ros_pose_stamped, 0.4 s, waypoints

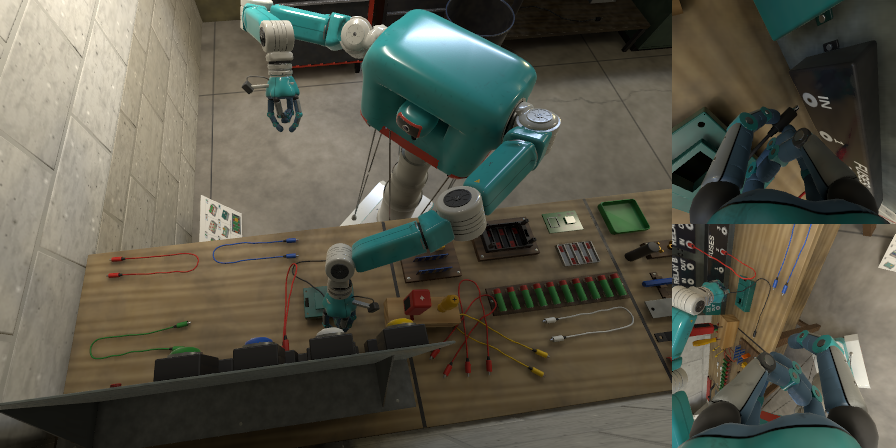R 400 -241 1129, 45 44 -78, -78 -22 -58, 0, tips 0 22 80, 15 0 123, 0 -7 98, -15 0 123. L 690 183 928, 46 38 -80, 32 78 55, 0, tips 0 -22 80, 15 0 124, 0 8 97, -6 0 120. Base. Camera 797 249 1860, -33 -26 -91, -64 77 1
right_pose: {position: {x: 0.3996, y: -0.2413, z: 1.1291}, orientation: {x: -0.777, y: 0.534, z: -0.068, w: 0.328}}
right_gripper: {position: 0.0000}
right_thumb: {thumb_x: 0.0000, thumb_y: 0.0222, thumb_z: 0.0799}
right_index: {index_x: 0.0152, index_y: 0.0000, index_z: 0.1228}
right_middle: {middle_x: 0.0000, middle_y: -0.0075, middle_z: 0.0979}
right_ring: {ring_x: -0.0148, ring_y: 0.0000, ring_z: 0.1230}
left_pose: {position: {x: 0.6896, y: 0.1831, z: 0.9276}, orientation: {x: 0.223, y: 0.923, z: 0.250, w: 0.189}}
left_gripper: {position: 0.0000}
left_thumb: {thumb_x: 0.0000, thumb_y: -0.0221, thumb_z: 0.0797}
left_index: {index_x: 0.0151, index_y: 0.0000, index_z: 0.1245}
left_middle: {middle_x: 0.0000, middle_y: 0.0078, middle_z: 0.0974}
left_ring: {ring_x: -0.0058, ring_y: 0.0000, ring_z: 0.1202}
base: {forward: 0.0000, left: 0.0000, turn_left: 0.000}

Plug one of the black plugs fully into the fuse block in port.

right_thumb: {thumb_x: 0.0000, thumb_y: 0.0236, thumb_z: 0.0854}
right_index: {index_x: 0.0153, index_y: 0.0000, index_z: 0.1224}
right_middle: {middle_x: 0.0000, middle_y: -0.0173, middle_z: 0.0873}
right_ring: {ring_x: -0.0147, ring_y: 0.0000, ring_z: 0.1230}
left_pose: {position: {x: 0.6973, y: 0.1885, z: 0.9299}, orientation: {x: 0.234, y: 0.922, z: 0.243, w: 0.189}}
left_thumb: {thumb_x: 0.0000, thumb_y: -0.0234, thumb_z: 0.0851}
left_index: {index_x: -0.0037, index_y: 0.0000, index_z: 0.1146}
left_middle: {middle_x: 0.0000, middle_y: 0.0164, middle_z: 0.0872}
left_ring: {ring_x: 0.0087, ring_y: 0.0000, ring_z: 0.1105}
base: {forward: 0.0000, left: 0.0000, turn_left: 0.001}
